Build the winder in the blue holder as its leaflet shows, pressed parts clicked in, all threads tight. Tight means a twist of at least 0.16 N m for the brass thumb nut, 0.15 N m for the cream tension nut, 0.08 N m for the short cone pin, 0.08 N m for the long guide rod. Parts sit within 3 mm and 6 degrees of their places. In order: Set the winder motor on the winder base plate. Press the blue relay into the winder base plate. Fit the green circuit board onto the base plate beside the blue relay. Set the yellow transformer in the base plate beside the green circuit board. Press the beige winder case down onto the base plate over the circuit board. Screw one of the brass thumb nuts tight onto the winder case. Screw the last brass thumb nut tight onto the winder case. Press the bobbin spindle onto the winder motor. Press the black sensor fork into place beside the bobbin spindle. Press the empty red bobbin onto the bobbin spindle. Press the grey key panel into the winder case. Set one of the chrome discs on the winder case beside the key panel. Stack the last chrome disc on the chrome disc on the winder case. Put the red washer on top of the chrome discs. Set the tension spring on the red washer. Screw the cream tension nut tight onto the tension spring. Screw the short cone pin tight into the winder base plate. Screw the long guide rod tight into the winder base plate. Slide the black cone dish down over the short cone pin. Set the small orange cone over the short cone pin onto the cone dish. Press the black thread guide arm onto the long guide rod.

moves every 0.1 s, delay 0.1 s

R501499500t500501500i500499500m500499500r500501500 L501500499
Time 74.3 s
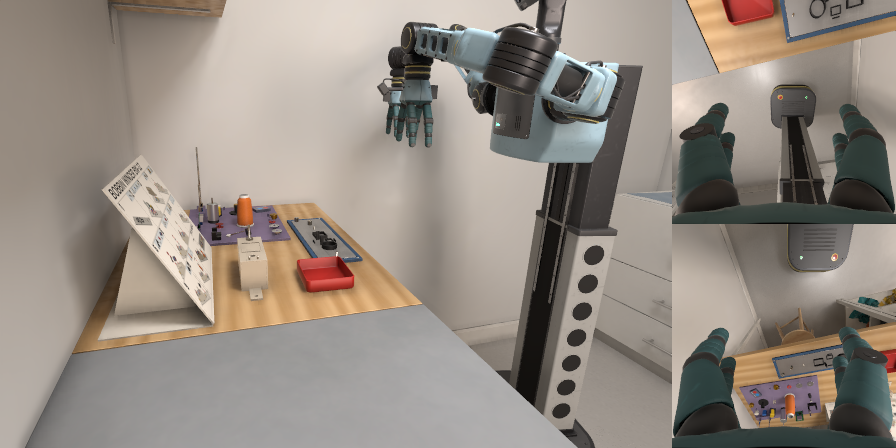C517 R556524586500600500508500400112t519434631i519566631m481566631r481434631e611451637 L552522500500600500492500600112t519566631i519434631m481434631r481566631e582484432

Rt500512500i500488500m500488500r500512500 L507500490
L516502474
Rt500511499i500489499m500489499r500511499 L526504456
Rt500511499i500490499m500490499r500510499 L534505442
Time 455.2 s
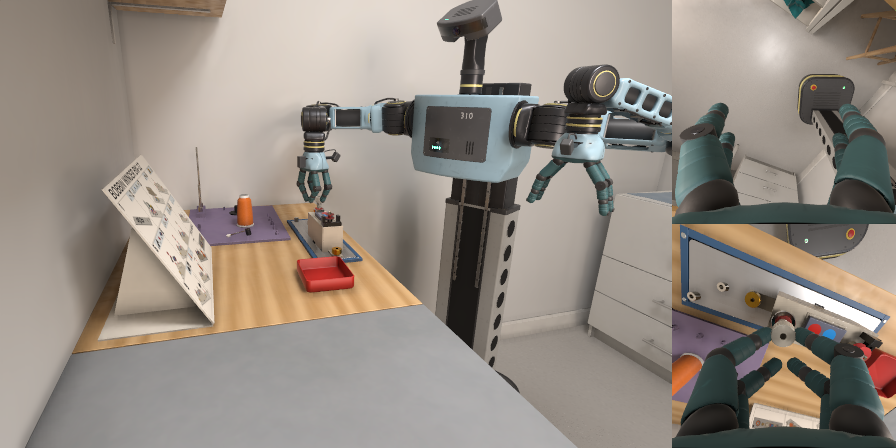C517 R491569542500600500563500422019t519482631i519517631m481511628r481490628e492516619 L622546448500600500429500571112t519566631i519434631m481434631r481566631e693514467

R510500496500433500500t500496500i500504500m500506501r500494501
R512500498500425500500t500495500i500505500m500507501r500493501
R513500500500423501500m500505501r500495501e499499498
R513500503500422501500t500499500i500502500m500504501r500496501e500498500
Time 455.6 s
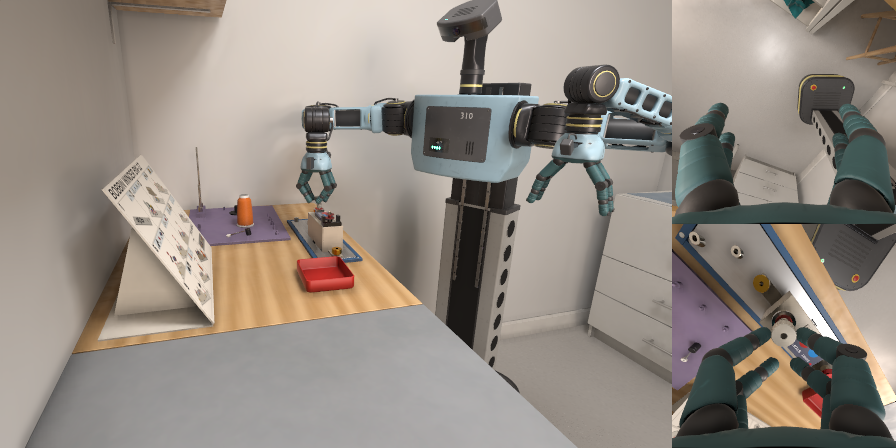C517 R493569541500600499597500474026t519478631i519521631m481516629r481485629e492517618 L622547448500600500429500571112t519566631i519434631m481434631r481566631e693514467

R512500505500422501500m500504501r500496501e500496502
R511500507500422501500m500504501r500495501
R508499509500422500500m500503501r500496501
R507499511500422500500m500502501r500497501
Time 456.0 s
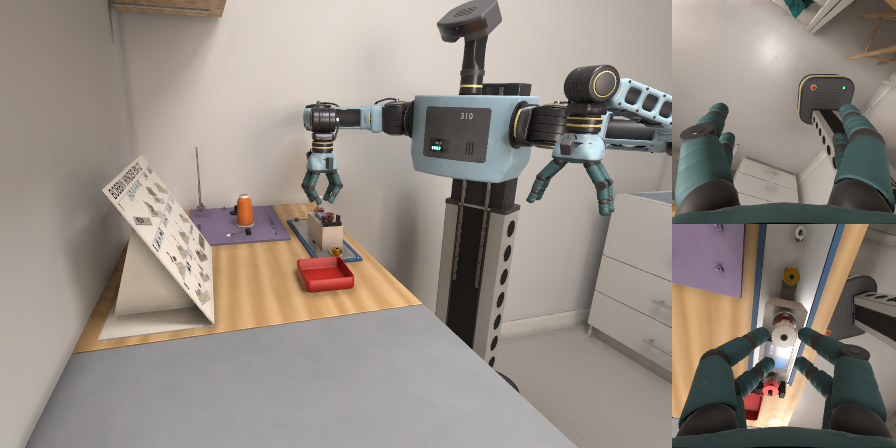C517 R497569542500600499581501558029t519477631i519522631m481520630r481481630e492516618 L623547448500600500429500571112t519566631i519434631m481434631r481566631e693514467

R504500513500422500500
R502500513500422501500
R499500513500422501500
R497499512500422501500
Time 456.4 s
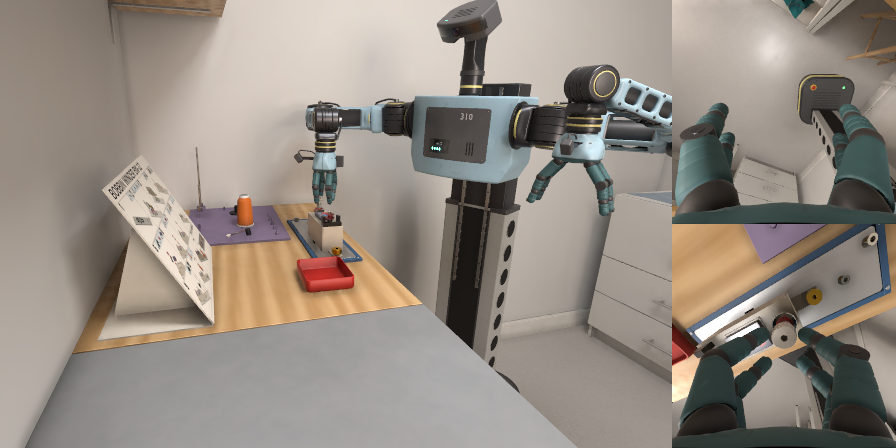C517 R499569545500600499506501600029t519477631i519522631m481522631r481478631e493516622 L623546448500600500429500571112t519566631i519434631m481434631r481566631e693514466

R494500511500422500500
R492500510500422500500
R490500508500422500500
R489500506500422501500
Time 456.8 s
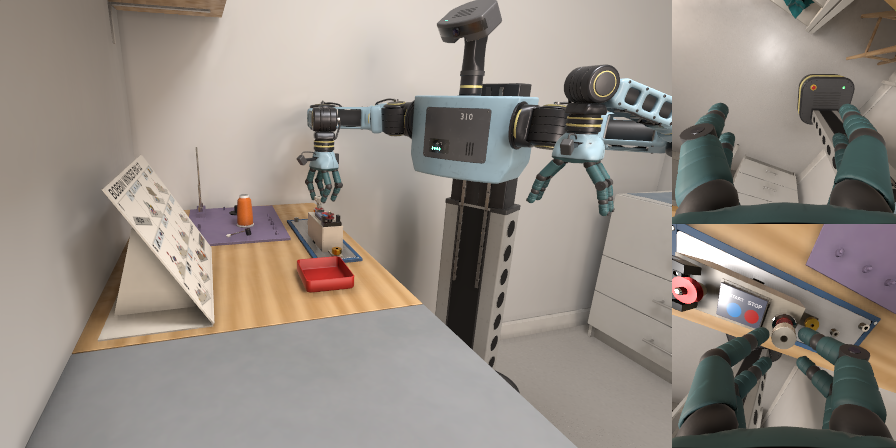C517 R498569548500600499435500576029t519477631i519522631m481522631r481478631e495516625 L623547448500600500429500571112t519566631i519434631m481434631r481566631e693514466

R489499502500422501500e500498502
R489499500500422501500e499497499
R489499497500422501500e497497496
R490500495500422501500
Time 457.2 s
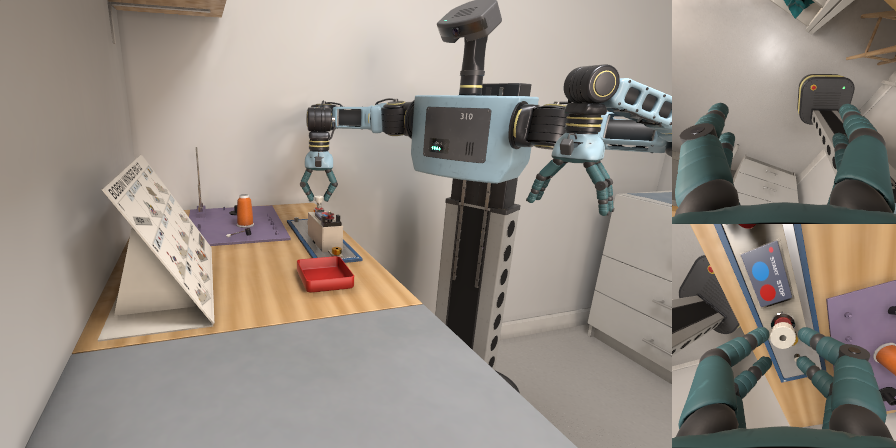C517 R494569550500600500401500487029t519477631i519522631m481522631r481478631e496516626 L622546448500600500429500571112t519566631i519434631m481434631r481566631e693514466

R491500492500422501500
R494500492500430500500t499505500i500495500m500495500r500505500
R498499497500471500500
R502499504500518500500t500505500i500495500m500495500
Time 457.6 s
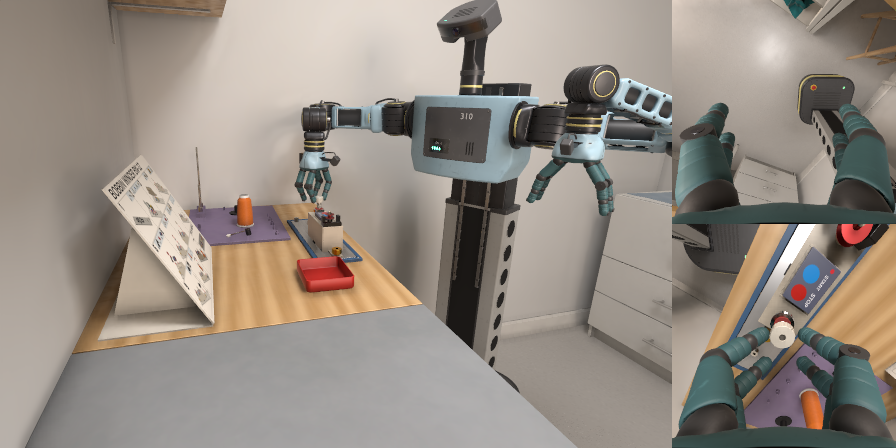C517 R491569548500600500446500416027t519478631i519522631m481522631r481479631e495516624 L622547448500600500429500571112t519566631i519434631m481434631r481566631e693514466

R506499508500556500500t500503499i500496499m500496499r500504499
R509500509500573500500t500509496i500486494m500486494r500513494
R511500507500577500500t500515494i500478490m500479490r500522490
R512500505500578499500t500513495i500480491r500518492
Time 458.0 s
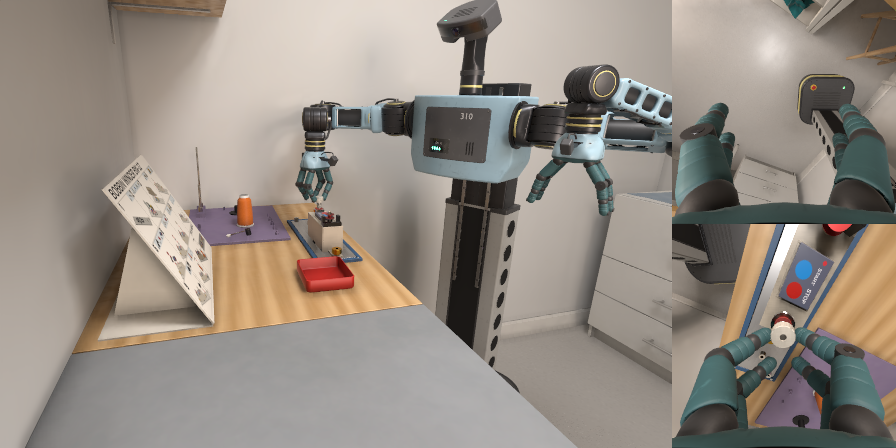C517 R492569549500600500420500440019t518482631i519517631m481514630r481486630e495516626 L622546449500600500429500571112t519566631i519434631m481434631r481566631e693514466

R512499502499578499500t500515495i500478491m500488495r500512495
R513499499499578499500t500514495i500479491m500491496r500509496e499498500
R512499497500578500500i500480492m500492497r500508497e497498495
R511499494500578499500t500512496i500483493m500494497r500506497e496498492
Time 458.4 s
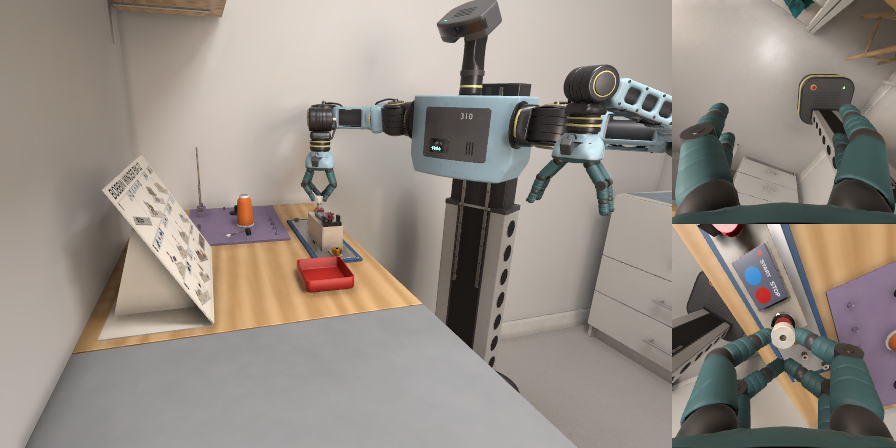C517 R496569550500600499403500524017t518483630i519516630m481506627r481494627e496516627 L622546448500600500429500571112t519566631i519434631m481434631r481566631e693514466

R509499492500578499500t500510497i500485495m500496499r500504499e495500490
R507499490500579499500t500508497i500487495m500498499r500502499e494500489
R505499489500579500500t501507498i500489496m500499500r500501500
R502499488500578500500t501505499i500491497m500501501r500498501
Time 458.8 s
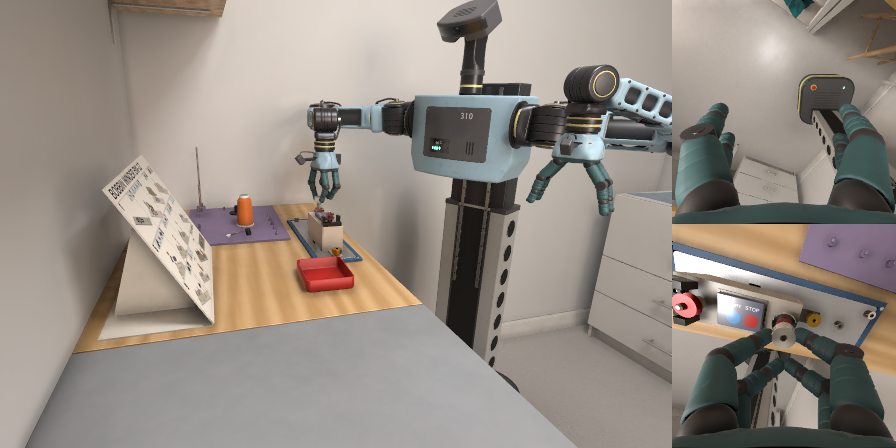C517 R499569547500600499457501590018t518483630i519517631m481506627r481494627e494515624 L622547448500600500429500571112t519566631i519434631m481434631r481566631e693514466

R500499488500578500500i500492497m500503501r500497501
R497499489499578500500t500503499i500493498m500503501r500497501
R494500490500578500500t500502499i500494498m500504501r500496501
R493500492500574500500t500501500i500495499m500505502r500495502
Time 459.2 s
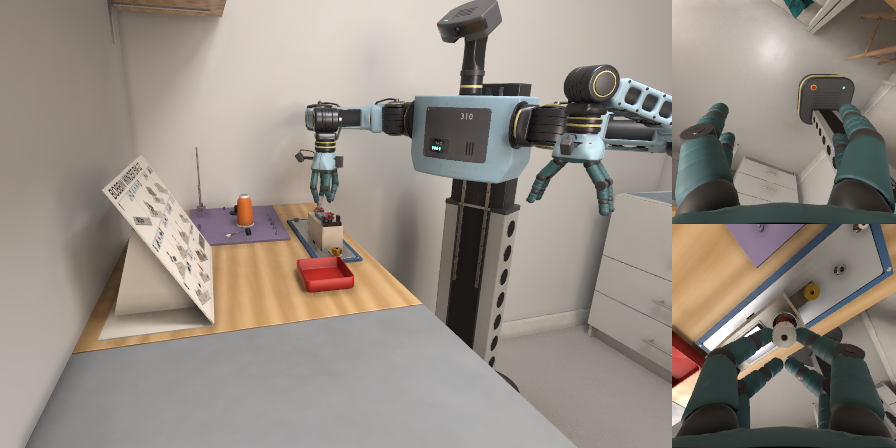C517 R499569543500600500543500590019t519483631i519518631m481509628r481491628e492516620 L622546448500600500429500571112t519566631i519434631m481434631r481566631e693514466

R494500495500554500500m500503501r500497501
Rt500504499i500490497m500498500r500502500
Rm500497499r500503499
Ri500491497
